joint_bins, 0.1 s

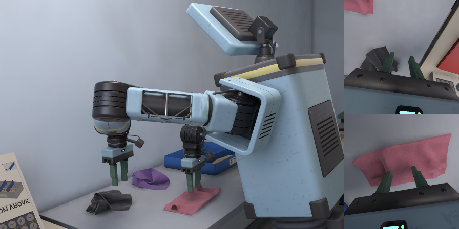R joints 93 12 -103 107 -103 79 -89, 334 11 52, -1 0 -100, -13 99 0, 53. L joints 121 53 -120 107 -84 72 -124, 451 292 143, 1 0 -100, -9 100 0, 40. Torso joints 496. Base. Camera -446 1148 534, 60 -79 -14, -80 -60 -5

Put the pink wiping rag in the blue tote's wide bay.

126 128 127 127 126 127 128 122 128 128 128 128 128 128 128 93 128 128 128 128
